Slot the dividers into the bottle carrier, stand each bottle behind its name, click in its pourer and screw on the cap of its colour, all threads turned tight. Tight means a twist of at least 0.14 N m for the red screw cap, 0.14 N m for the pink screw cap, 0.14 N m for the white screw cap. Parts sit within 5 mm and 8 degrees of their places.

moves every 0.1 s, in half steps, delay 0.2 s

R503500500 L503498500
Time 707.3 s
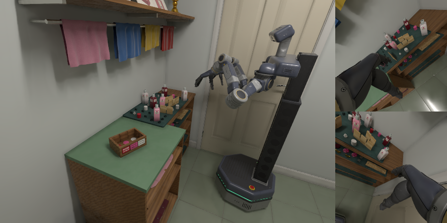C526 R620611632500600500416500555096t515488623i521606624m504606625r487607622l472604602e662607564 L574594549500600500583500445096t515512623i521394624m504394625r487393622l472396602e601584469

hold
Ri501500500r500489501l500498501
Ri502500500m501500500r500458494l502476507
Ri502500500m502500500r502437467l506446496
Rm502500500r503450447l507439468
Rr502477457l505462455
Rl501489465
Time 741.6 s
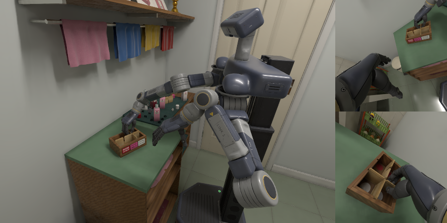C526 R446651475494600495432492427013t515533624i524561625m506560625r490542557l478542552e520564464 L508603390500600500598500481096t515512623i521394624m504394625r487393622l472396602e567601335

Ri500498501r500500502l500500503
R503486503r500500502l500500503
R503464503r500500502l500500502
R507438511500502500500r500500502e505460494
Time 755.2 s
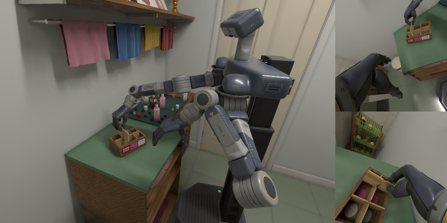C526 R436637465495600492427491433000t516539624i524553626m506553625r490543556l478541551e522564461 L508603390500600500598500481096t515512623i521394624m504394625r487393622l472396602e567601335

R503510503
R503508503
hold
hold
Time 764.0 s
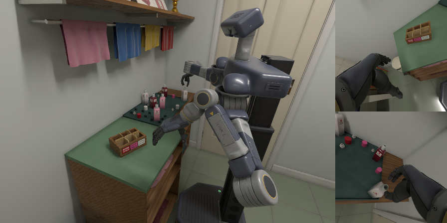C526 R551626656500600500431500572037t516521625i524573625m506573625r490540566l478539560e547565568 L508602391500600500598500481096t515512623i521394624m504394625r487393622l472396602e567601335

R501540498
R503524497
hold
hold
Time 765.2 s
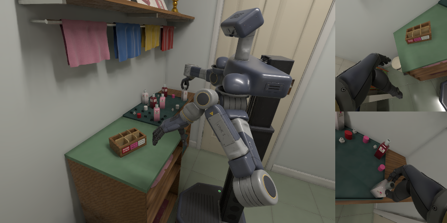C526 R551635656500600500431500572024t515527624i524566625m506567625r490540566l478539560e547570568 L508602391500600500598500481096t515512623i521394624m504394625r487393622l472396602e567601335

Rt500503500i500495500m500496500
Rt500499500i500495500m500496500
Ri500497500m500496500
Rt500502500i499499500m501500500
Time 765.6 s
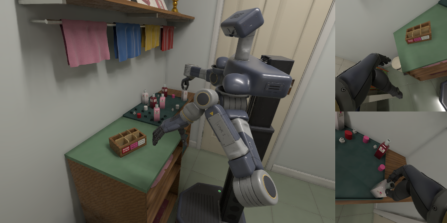C526 R551635656500600500431500572018t515529624i524561626m506562625r490540566l478539560e547570568 L508602391500600500598500481096t515512623i521394624m504394625r487393622l472396602e567601335

Rt501510498i499497499m500498499r500500499l501500499
Rt502517496i499494498m500495498r500500497l501500497
Rt502519494i498491496m499492496
R500488497r500500497l501500497
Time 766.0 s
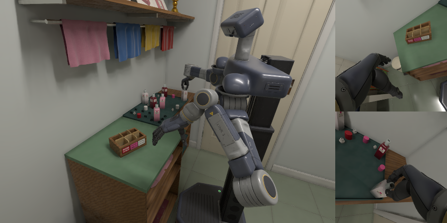C526 R551635656500600500431500572016t515530624i524560626m506561625r490540565l479539559e547570568 L508602391500600500598500481096t515512623i521394624m504394625r487393622l472396602e567601335

R496468492500502500500t502518494i498489496m499491496r500500497l501500497e487476494
R485446477
R470430455r500500497l500500498
R456428436500502500500r500501497l500500498
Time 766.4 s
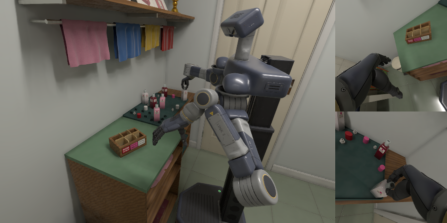C526 R550631655500600500431500573014t515531624i524560625m506561625r490540561l479539555e544566566 L508602391500600500598500481096t515512623i521394624m504394625r487393622l472396602e567601335

R448436427e426460433
R446446423500502500500t501518494r500501498l500501498e433462430
R448452422500502500500e438468424
R448454422500504500500e445472422
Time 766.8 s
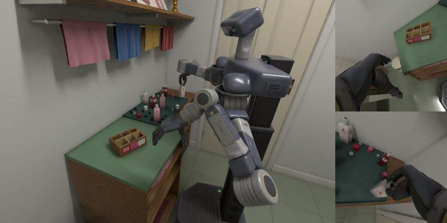C526 R538617639500600500432500574014t515531624i524560625m505561625r490541558l479540553e528557553 L507603391500600500598500481096t515512623i521394624m504394625r487393622l472396602e567601335

R446456420i498490497r499501499l500501499e451472417
R445456422500502500500e458474415
R445456422500504500500e463478409
R445456422r500501499l500501499e470480409
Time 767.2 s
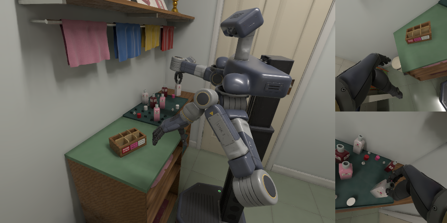C526 R528609624500600501434499575014t514531624i524560625m505561625r490541557l478541552e517551534 L508602391500600500598500481096t515512623i521394624m504394625r487393622l472396602e567601335

R446458420499502502500e477482407
R446462420499502502500e484484405
R445466422500502500500e490490404
R445478422500502500500e494500405
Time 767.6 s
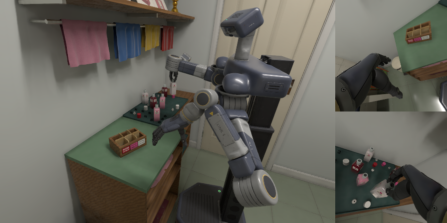C526 R515600607499600501436499577014t514531624i524560626m505561625r490542556l478542551e512547513 L508603390500600500598500481096t515512623i521394624m504394625r487393622l472396602e567601335

R445496422500504500500e500508405
R456516436
R475532464
R493532487
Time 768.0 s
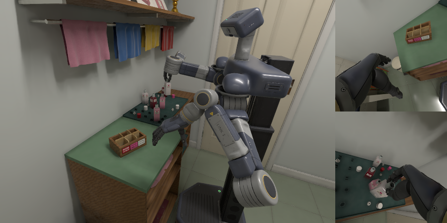C526 R502598589499600502437498578014t514531624i524560626m505561625r490542556l478542551e511549493 L508603390500600500598500481096t515512623i521394624m504394625r487393622l472396602e567601335

hold
hold
hold
hold
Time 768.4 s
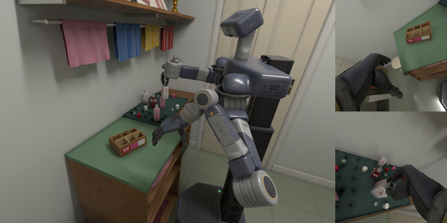C526 R500603586499600501438499578014t514531624i524560626m505561625r490542556l478542551e511552491 L508602390500600500598500481096t515512623i521394624m504394625r487393622l472396602e567601335

B499499504
R502498501 B497493514
B493485529
B489477544
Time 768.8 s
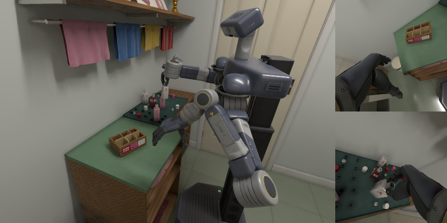C526 R498603585499600501436499577014t514531624i524560626m505561625r490542556l478542551e511552491 L509603389500600500598500482096t515512623i521394624m504394625r487393622l472396602e570601336

L508496506499500502500 B486470555
B484465563
L503498503 B483463569
B483463570
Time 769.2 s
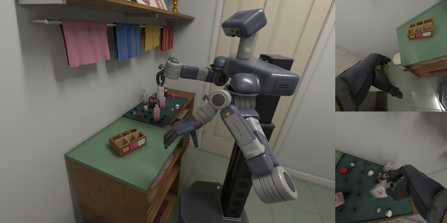C526 R488603581499600501426499568014t514531624i524560626m505561625r490542556l478542551e513552489 L524603388500600500600500496096t515512623i521394624m504394625r487393622l472396602e596601344

B484464568
B486467562
B488472553
B490479540
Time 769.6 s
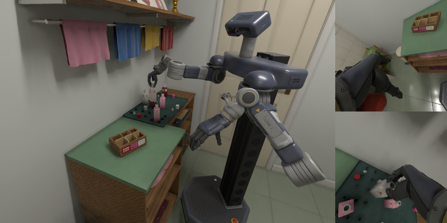C526 R470603569499600501413499549014t514531624i524560626m505561625r490542556l478542551e516552486 L551602391500600500598500519096t515512623i521394624m504394625r487393622l472396602e627601362

B493487526
B497495511
hold
hold
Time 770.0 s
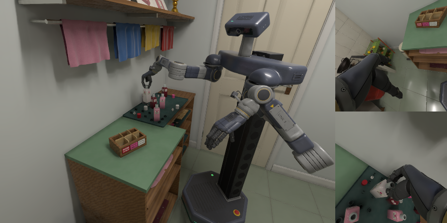C526 R464603565499600501409499541014t514531624i524560626m505561625r490542556l478542551e517552484 L560602393500600500596500527096t515512623i521394624m504394625r487393622l472396602e638601371

hold
hold
R505496504
hold
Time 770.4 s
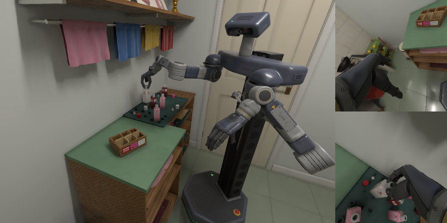C526 R464603564499600501409499541014t514531624i524560626m505561625r490542556l478542551e517552484 L560603392500600500596500527096t515512623i521394624m504394625r487393622l472396602e638601371

hold
hold
R499500482
R496502461500502500500i498489496r500501500
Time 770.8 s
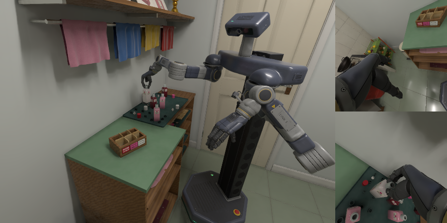C526 R464603564499600501409499541014t514531624i524560626m505561625r490542556l478542551e517552484 L560603393500600500596500527096t515512623i521394624m504394625r487393622l472396602e638601371

R492504434
R489506414500502500500e550514445
R487508405500502500500e558516441
R487510405500504500500e557522448
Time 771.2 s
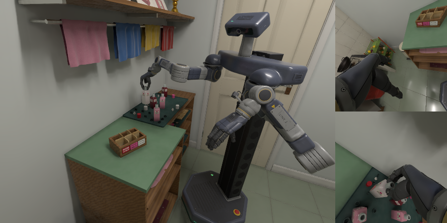C526 R463605553499600501409499542014t514531624i524560626m505561625r490543556l478542551e525555475 L560603393500600500596500527096t515512623i521394624m504394625r487393622l472396602e638601370

R487510405e558520454
R487510405500502500500e554524462
R484508405500502500500e553522466
R484510405500504500500e547524474
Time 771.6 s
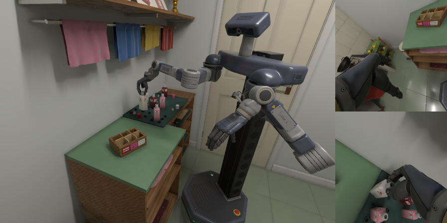C526 R460607531499600501410499544014t514531624i524560626m505561625r490543556l478542551e538560464 L560603392500600500596500527096t515512623i521394624m504394625r487393622l472396602e638601371

R485510403e543526478
R486508406497502500500e538524482
R486510406497502500500e531522487
R486510406500504500500e525526492
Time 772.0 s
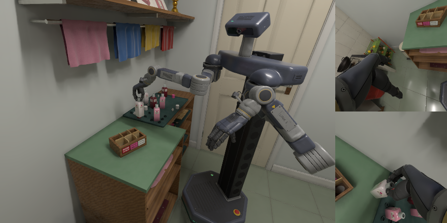C526 R456610509499600501411499546014t514531624i524560626m505561625r490543556l478542551e548565459 L560603392500600500596500527096t515512623i521394624m504394625r487393622l472396602e638601371

R486508406e521522494
R486508412497502500500e510514498
R490506430497502500500e503512500
R494502454e496508502
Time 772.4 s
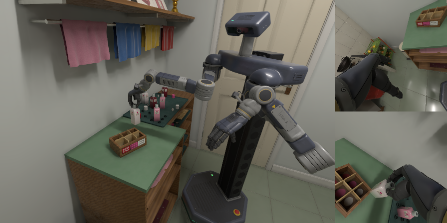C526 R453613488499600501412499547014t514531624i524560626m505561625r490543556l478542551e552570458 L560603392500600500596500527096t515512623i521394624m504394625r487393622l472396602e638601371

R499500479e500502500
hold
R502496501
hold
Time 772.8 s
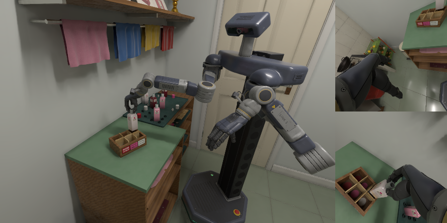C526 R451614479499600501412499548014t514531624i524560626m505561625r490543556l478542551e553571457 L560603392500600500596500527096t515512623i521394624m504394625r487393622l472396602e638601370

R500498503500502500500
R502500504500504500500
R502502507501506498500
R502504504t503518495
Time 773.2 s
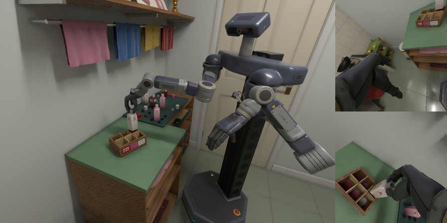C526 R451614479499600501413499549014t514531624i524560626m505561625r490543556l478542551e553572458 L560603392500600500596500527096t515512623i521394624m504394625r487393622l472396602e638601370

R502506504500502500500
R502506504
R502506501
R501506496
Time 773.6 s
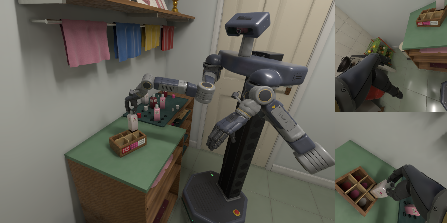C526 R451616479500600501414499551014t515531624i524560626m505561625r490543556l478542551e552573458 L560603392500600500596500527096t515512623i521394624m504394625r487393622l472396602e638601370

R502508491
R502510494
R503512500
R502516504
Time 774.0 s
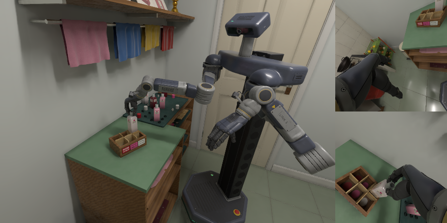C526 R451618478500600501414499551014t515531624i524560626m505561625r490543556l478542551e552574458 L560603392500600500596500527096t515512623i521394624m504394625r487393622l472396602e638601370

R502520507
R502530507
R502538507e499520504
R502542504e499518504
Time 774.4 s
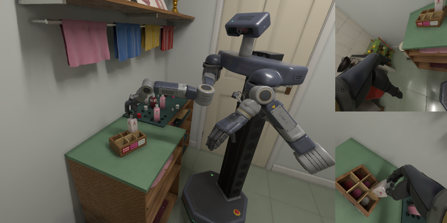C526 R451623478500600501414499551014t515531624i524560626m505561625r490543556l478542551e553578459 L560603392500600500596500527096t515512623i521394624m504394625r487393622l472396602e638601370

R500540503e499518504
R500528503e499514504
R503514503
R503504503
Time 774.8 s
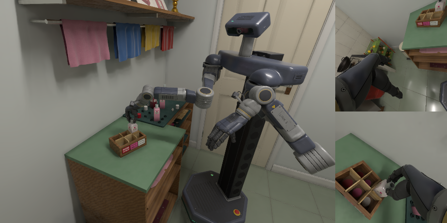C526 R451633478500600501414499551014t515531624i524560626m505561625r490543556l478542551e553582459 L560603392500600500596500527096t515512623i521394624m504394625r487393622l472396602e638601370

hold
hold
hold
hold
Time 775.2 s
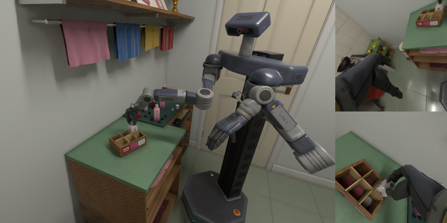C526 R451634479500600501414499551014t515531624i524560626m505561625r490543556l478542551e553582460 L560603392500600500596500527096t515512623i521394624m504394625r487393622l472396602e638601371

R502498501t502514496i498491497m500494498
Rt500505499i499497499m500498499
Rt500499500i500501500m500501500
Rt500498500i500502500m500502500
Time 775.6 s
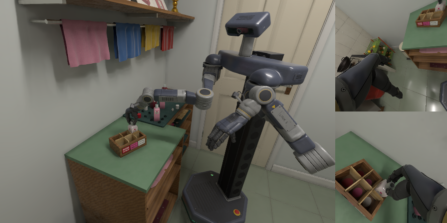C526 R451634478500600501414499551015t514531624i523560626m505561625r490543556l478542551e553582460 L560603392500600500596500527096t515512623i521394624m504394625r487393622l472396602e638601371

Rt500497500i500503500m500503500
Rt500496500i500504500m500504500
Rt501492500i500511500m500511500r500498503l500498504
Rm501511500r500497504l500499503
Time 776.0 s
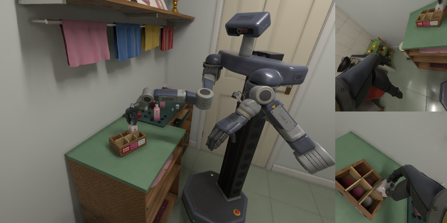C526 R451634478500600501414499551021t514528625i524563626m505564625r490543556l478542551e553582460 L560603392500600500596500527096t515512623i521394624m504394625r487393622l472396602e638601371

Rm501507500r500499505l501498506
Rm501501500r500499503l501500503
R502496504m500498500l500500503
R505478509r500500502l500500502
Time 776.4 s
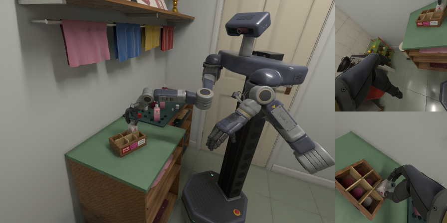C526 R451634478500600501414499551038t515521625i524573626m506575625r490541561l478540555e553582460 L560603392500600500596500527096t515512623i521394624m504394625r487393622l472396602e638601371

R509458518r500500502
R523450544r500500502
R537454571r500500502l500500501e518466487
R545468588500498500500r500500502
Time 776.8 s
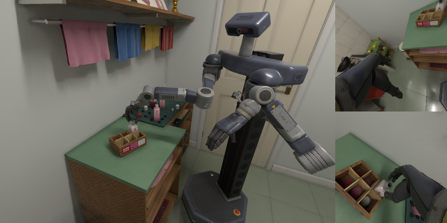C526 R452628481500600501414499551038t515520625i524573626m506573625r490540563l478540558e554579458 L560603392500600500596500527096t515512623i521394624m504394625r487393622l472396602e638601371

R549484596r500500502
R550496597l501499501
R550502597
R549506599498500499500e486488501
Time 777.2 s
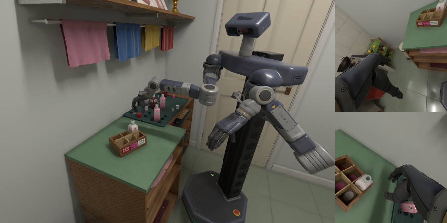C526 R464622503499600501414499551038t515520625i524573626m506573625r490540566l478540559e557574457 L560603392500600500596500527096t515512623i521394624m504394625r487393622l472396602e638601370

R549506599e475486506
R550506597500498500500e464490512
R550506597500498500500
R550506597
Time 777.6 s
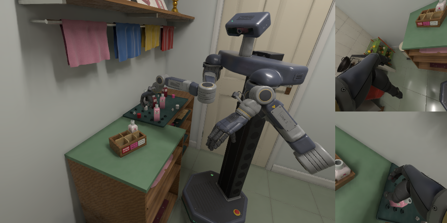C526 R474624524499600500413499550038t515520625i524573626m506573625r490540566l479539560e552572458 L560603392500600500596500527096t515512623i521394624m504394625r487393622l472396602e638601370

R548506593
R539506575
R528504554
R516502528
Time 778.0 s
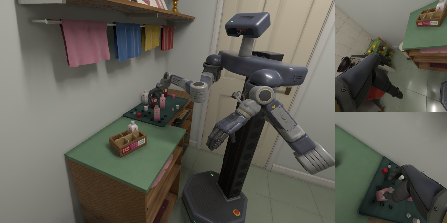C526 R483625542499600500413500550038t515520625i524573626m506573625r490540566l479539560e540574463 L560603392500600500596500527096t515512623i521394624m504394625r487393622l472396602e638601370

R505500509
hold
hold
hold
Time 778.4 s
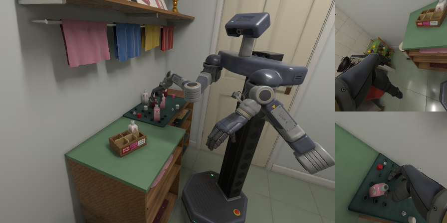C526 R486625547500600500413500550038t515520625i524573626m506573625r490540566l479539560e538575465 L560603392500600500596500527096t515512623i521394624m504394625r487393622l472396602e638601370

R502500501500498500500
R502510501
R500528503e502510501
R500540503
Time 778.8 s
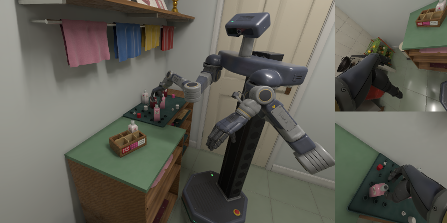C526 R486626546500600500413500549038t515520625i524573626m506573625r490540566l479539560e538576465 L560603392500600500596500527096t515512623i521394624m504394625r487393622l472396602e638601370

R502544504
R503536503
hold
R502502501
